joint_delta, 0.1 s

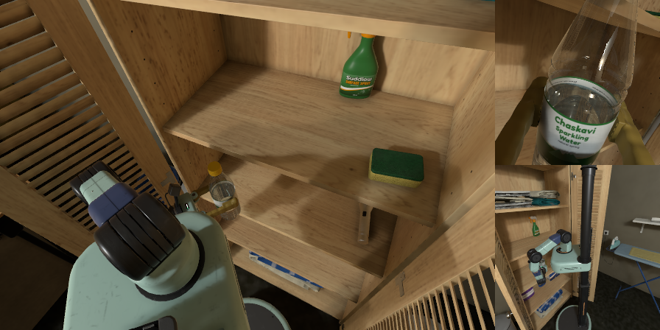R joints -31 102 88 -69 86 10, 270 -117 1013, 18 -98 0, -98 -18 0, 57. Torso joints 933. Camera -128 -125 1611, 61 -9 -78, -28 -95 -11

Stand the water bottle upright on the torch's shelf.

R499493510501500502491 T491
